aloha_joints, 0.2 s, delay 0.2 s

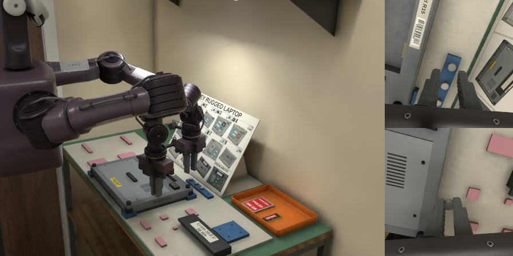R joints 110 32 -120 117 -65 6 -31, 406 -119 863, 0 0 -100, 39 -92 0, 11. L joints 96 -4 -119 49 -72 23 75, 592 10 850, -1 1 -100, 95 32 -1, 23. Torso joints 684. Base. Camera -70 -1274 1564, 43 83 -36, 89 -46 1
[1.680, -0.072, -2.069, 0.862, -1.249, 0.407, 1.303, 0.21, 1.922, 0.554, -2.103, 2.039, -1.134, 0.107, -0.543, 0.10, 0.684, 0.000, 0.000, 0.000]

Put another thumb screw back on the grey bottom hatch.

[1.643, -0.099, -2.090, 0.805, -1.227, 0.406, 1.291, 0.21, 1.922, 0.480, -2.080, 2.113, -1.120, 0.089, -0.685, 0.00, 0.684, 0.000, 0.000, 0.000]
